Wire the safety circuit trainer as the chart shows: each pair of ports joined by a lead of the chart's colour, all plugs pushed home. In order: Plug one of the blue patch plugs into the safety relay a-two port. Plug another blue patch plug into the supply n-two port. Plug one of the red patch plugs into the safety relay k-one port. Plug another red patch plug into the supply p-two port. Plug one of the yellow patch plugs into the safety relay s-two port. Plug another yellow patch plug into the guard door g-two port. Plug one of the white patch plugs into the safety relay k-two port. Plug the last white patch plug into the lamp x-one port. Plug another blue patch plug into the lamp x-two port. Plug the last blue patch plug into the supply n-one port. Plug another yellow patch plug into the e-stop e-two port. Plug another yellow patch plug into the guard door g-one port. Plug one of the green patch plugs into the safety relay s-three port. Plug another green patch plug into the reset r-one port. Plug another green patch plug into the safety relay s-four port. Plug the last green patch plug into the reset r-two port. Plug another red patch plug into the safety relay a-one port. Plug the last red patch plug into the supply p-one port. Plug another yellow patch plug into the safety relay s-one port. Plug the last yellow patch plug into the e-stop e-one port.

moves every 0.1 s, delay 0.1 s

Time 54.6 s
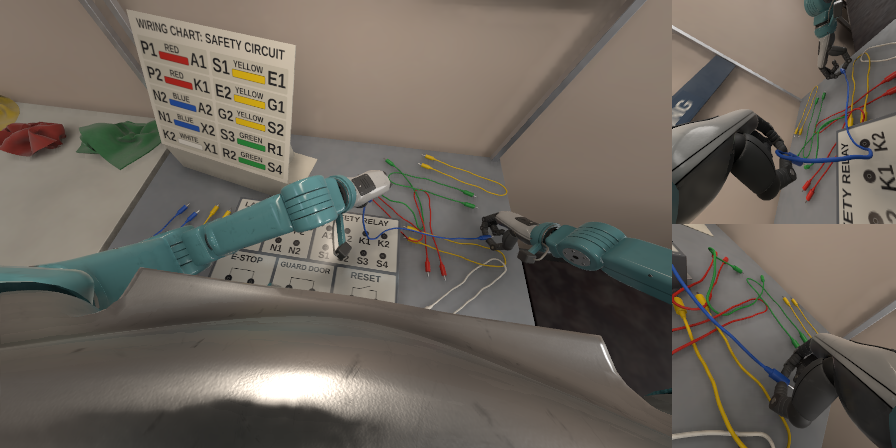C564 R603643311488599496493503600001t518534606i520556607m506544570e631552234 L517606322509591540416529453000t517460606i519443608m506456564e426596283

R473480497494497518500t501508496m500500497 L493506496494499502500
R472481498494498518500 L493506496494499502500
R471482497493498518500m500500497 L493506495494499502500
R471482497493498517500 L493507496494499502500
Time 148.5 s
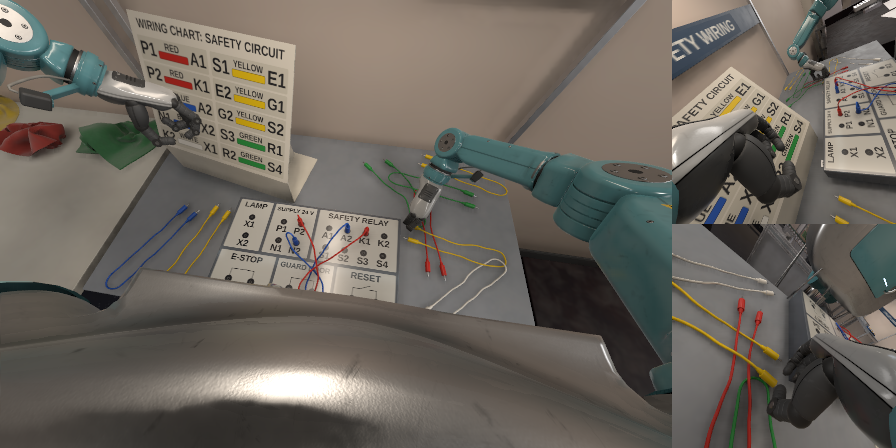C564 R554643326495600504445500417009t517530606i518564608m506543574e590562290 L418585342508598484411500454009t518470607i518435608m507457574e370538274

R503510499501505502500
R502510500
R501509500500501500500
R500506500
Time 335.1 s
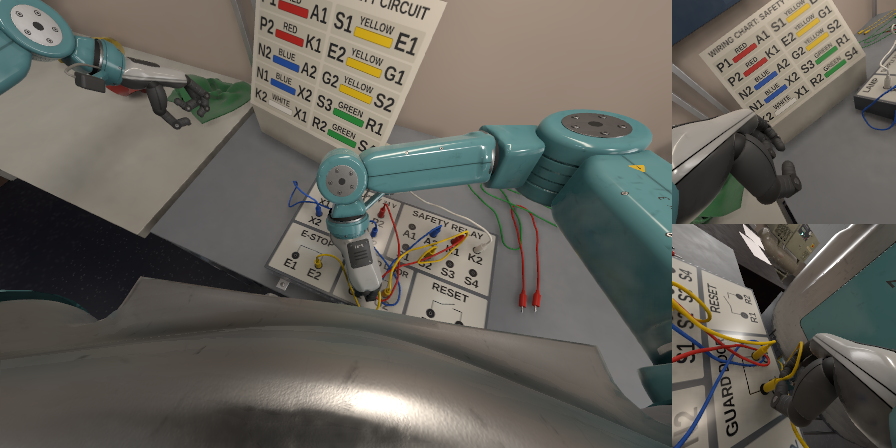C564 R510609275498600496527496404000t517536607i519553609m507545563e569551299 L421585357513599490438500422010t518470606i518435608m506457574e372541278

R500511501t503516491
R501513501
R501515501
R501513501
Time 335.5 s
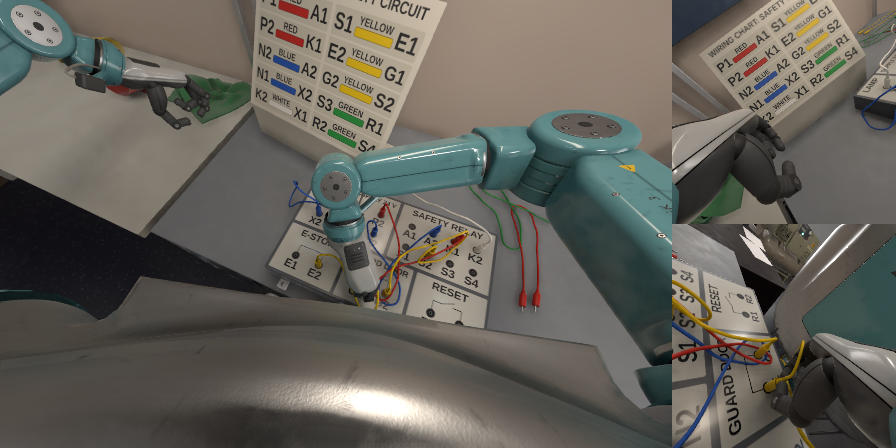C564 R510611275501600497527497404000t517536606i519553607m507545563e568552300 L421585357513599490438500422010t518470606i518435608m506457574e372541278

R501513501
hold
hold
R502506502t502513495i502488495m500500501
R502501502t501501502i500503500m500501503
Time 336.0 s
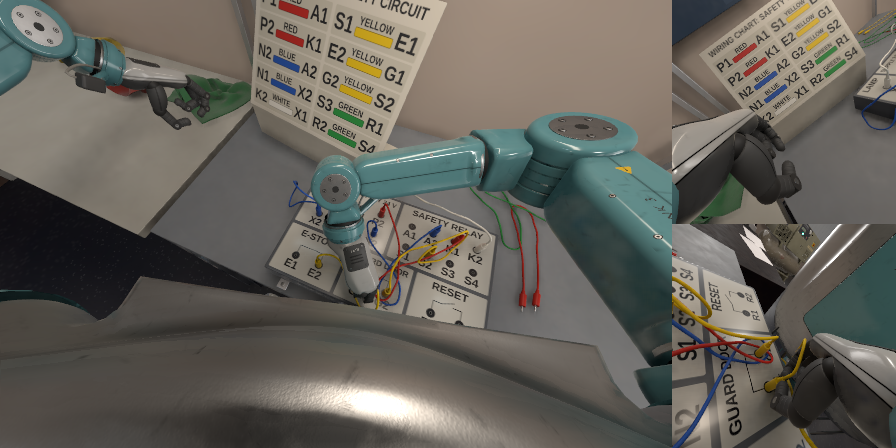C564 R510611275501600498527497404000t517535605i519553606m507545563e568552300 L421585357513599490438500422010t518470606i518435608m506457574e372541278

R501498502t497486503i497520502m500500506
R501495501t497480503i496525501m500498509
R501487500t498480501i497523501m500498508e501489502
R501480500500501500500t500488501i498511500m499499506
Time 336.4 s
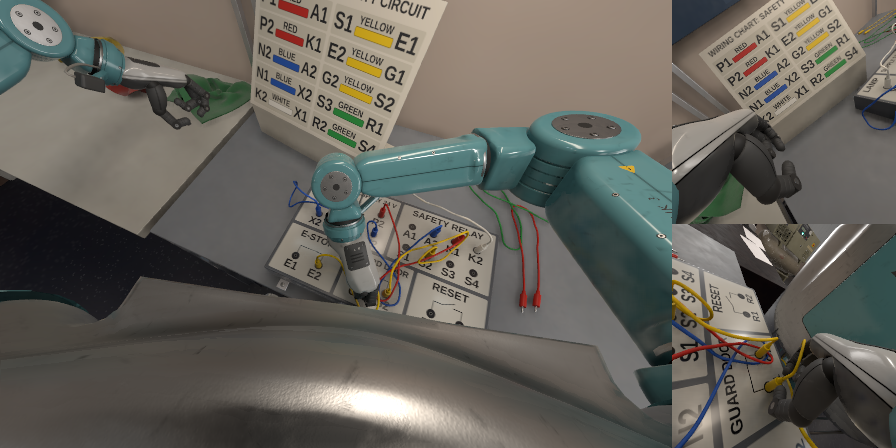C564 R510610275501600498527497404016t515526609i517569609m507545568e568551299 L421585357513599490438500422010t518470606i518435608m506457574e372541278

R502476502500505500500t501495499
R504476504500510500500
R508479507500514500500i500499500
R510484508500517500500
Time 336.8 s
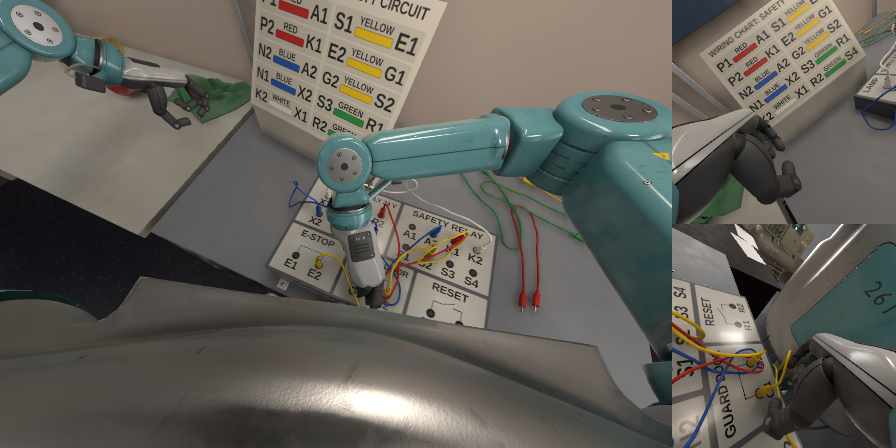C564 R511601276501600498520498402032t515514608i515580609m506543574e572546300 L421585357513599490438500422010t518470606i518435608m506457574e372541278

R512488510500519500500
R513490512500519500500
R514493512499519500500e529493491
R514494512499519500500
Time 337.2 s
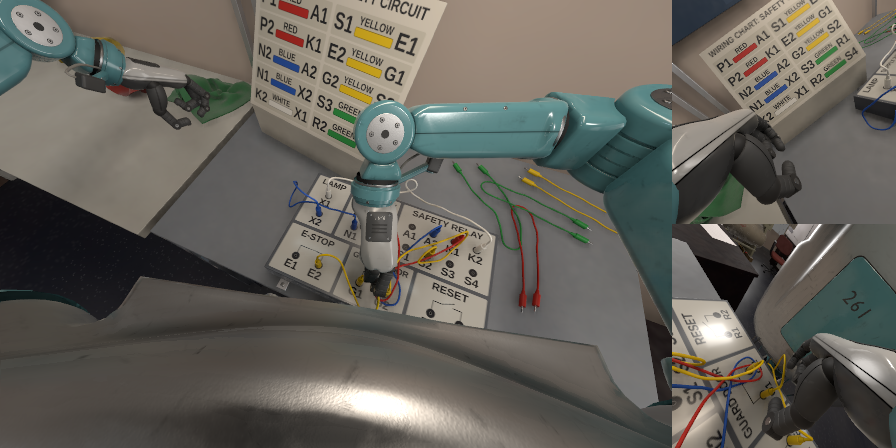C564 R516595280500600498493498400032t515514608i516579609m506544574e583543298 L421585357513599490438500422010t518470606i518435608m506457574e372541278

R515495513500519500500
R515496513500519500500
R516498513500519500500
R516499513500519500500
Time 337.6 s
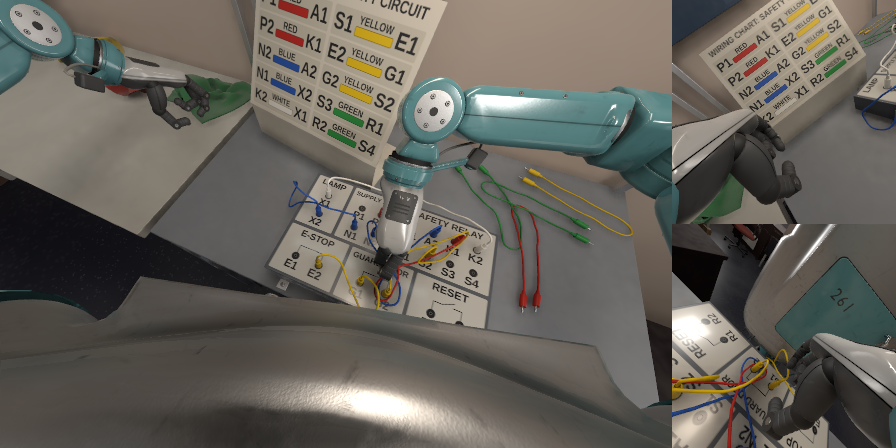C564 R522592285499600498465498406032t515514608i516579609m506544574e595541292 L421584357513599490438500422010t518470606i518435608m506457574e372541278

R515499513500519500500
R515499513500519500500
R516500514500519500500e521495483
R516501514500519500500
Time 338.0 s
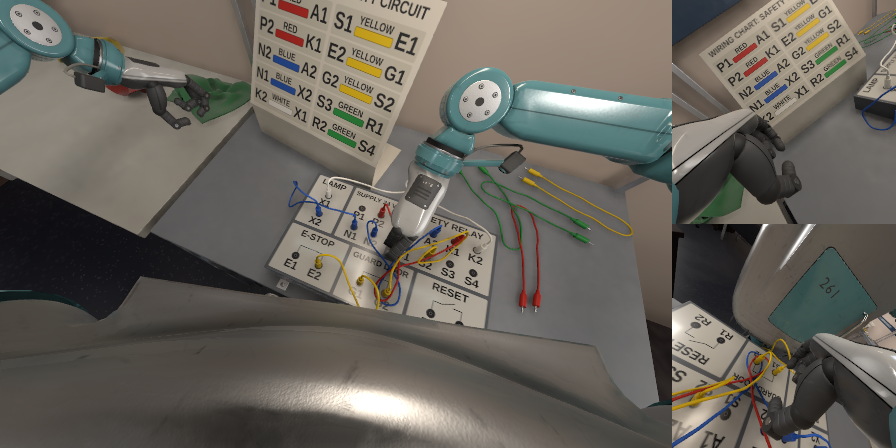C564 R529592291499600498440497420032t515514608i516579609m506544574e605541286 L421585357513599490438500422010t518470606i518435608m506457574e372541278

R516501513500519499500
R516501513500519499500
R516501513501519500500
R515501513501519500500
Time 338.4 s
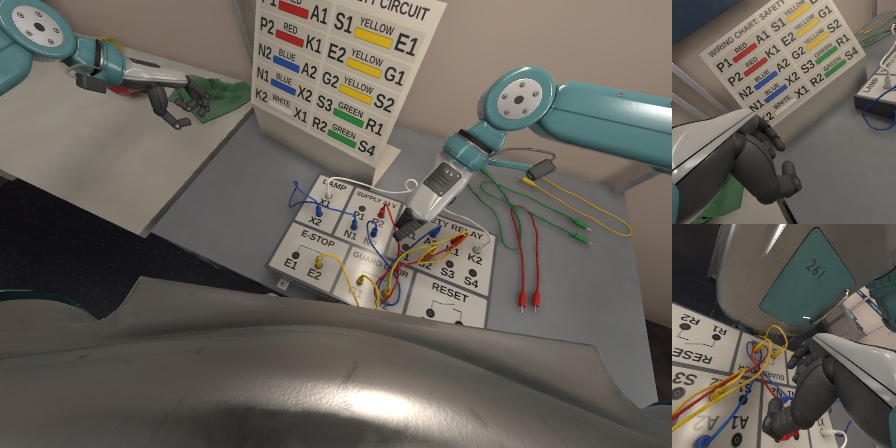C564 R536592297499600498420498440032t515514608i516579609m506544574e613540278 L421585357513599490438500422010t518470606i518435608m506457574e372541278

R516502513500519500500
R516502513500519500500
R516503513500520500500
R516503513500519500500e512497483
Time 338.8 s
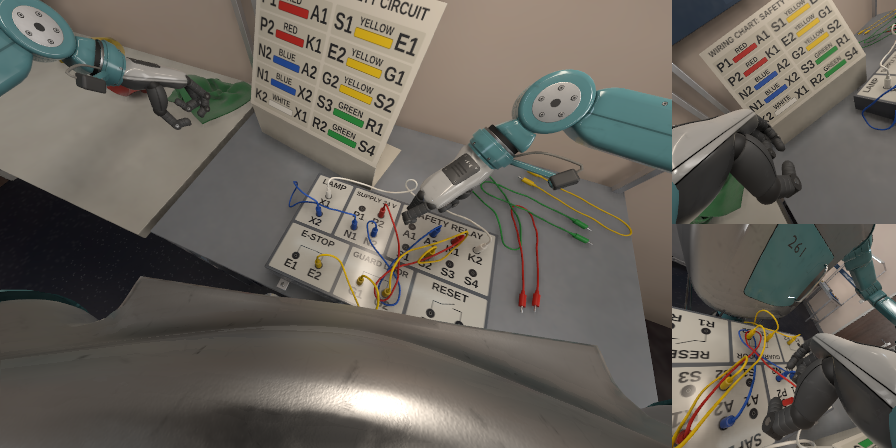C564 R543593303498600499406498465032t515514608i516579609m506544574e620540271 L421585357513599490438500422010t518470606i518435608m506457574e372541278

R516503513500519500500e510495485
R516503513500519500500
R516503512501519500500
R516503512501519500500
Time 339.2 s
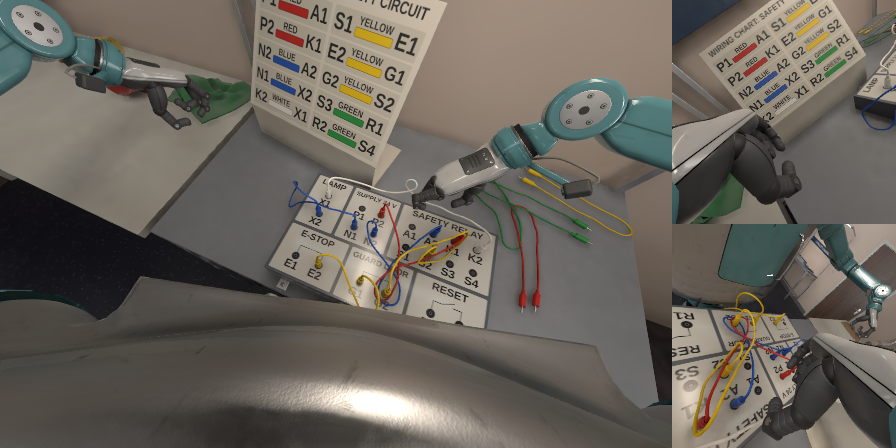C564 R549594308498600499400498493032t515514608i516579609m506544574e624538264 L421585357513599490438500422010t518470606i518435608m506457574e372541278

R515503512500519499500
R515504513500519499500
R516504513500519500500
R516504512500519500500
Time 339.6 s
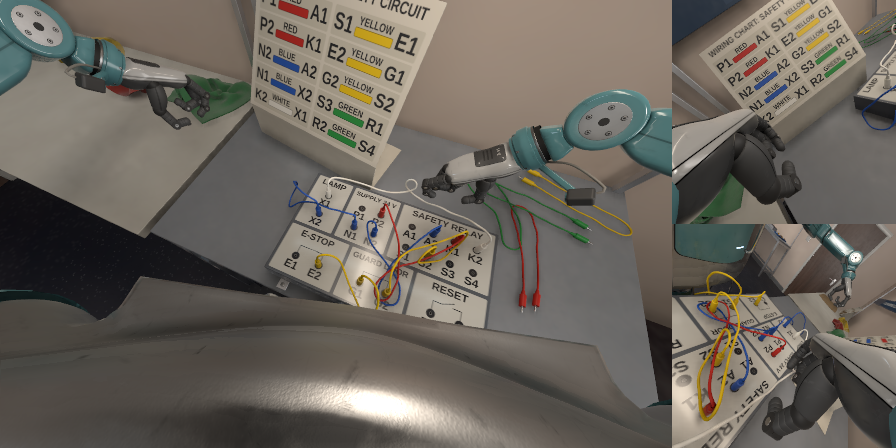C564 R556596314499600500402499522032t515514608i516579609m506544574e627538258 L421585357513599490438500422010t518470606i518435608m506457574e372541278

R516504512500519500500
R515504512501519500500
R516504512501519500500
R516505512500519500500
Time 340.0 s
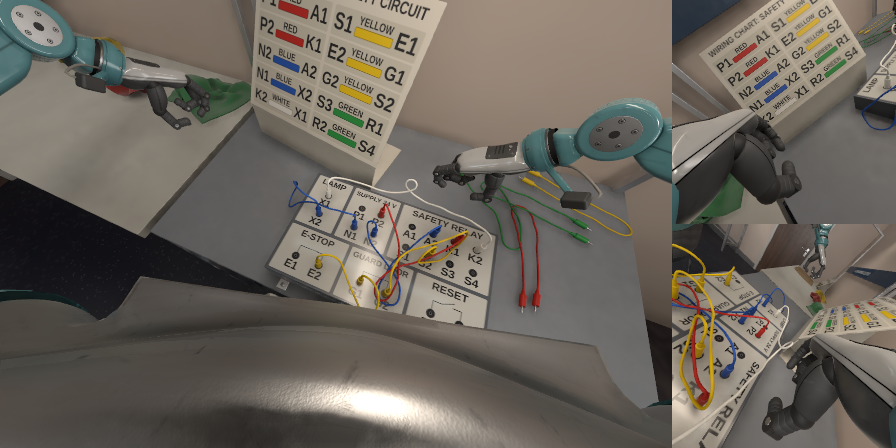C564 R563597319498600500412499548032t515514608i516579609m506544574e629538254 L421585357513599490438500422010t518470606i518435608m506457574e372541278

R516505513500519500500e502495496
R515505512500519499500e502496496
R515504512500519499500
R515505512500519500500
